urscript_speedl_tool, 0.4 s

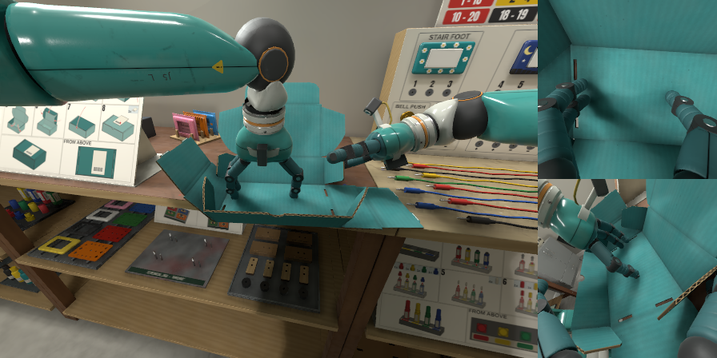R 100 155 339, -92 39 5, 24 46 86, 126, tips 0 -102 126, 12 104 127, -12 102 129. L -9 210 337, -1 96 28, 100 3 -6, 100, tips 0 59 146, 12 -58 147, -12 -58 147. Base. Head 3 29. Camera 1071, 0 48 88, 100 0 0

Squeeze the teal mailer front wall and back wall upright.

speedl(in_tool([-0.040, -0.033, -0.001, 0.05, -0.14, -0.27]), a=5) # right
rq_move(0) # right
set_thumb([0.000, 0.000, 0.000]) # right
set_index([0.000, -0.003, 0.000]) # right
set_middle([0.000, 0.000, 0.000]) # right
speedl(in_tool([0.000, 0.000, 0.000, 0.00, 0.00, 0.00]), a=5) # left
rq_move(47) # left
set_thumb([0.000, 0.000, 0.000]) # left
set_index([0.000, 0.000, 0.000]) # left
set_middle([0.000, 0.000, 0.000]) # left
set_base([0.000, 0.000, 0.000])
set_head([0.00, 0.00])
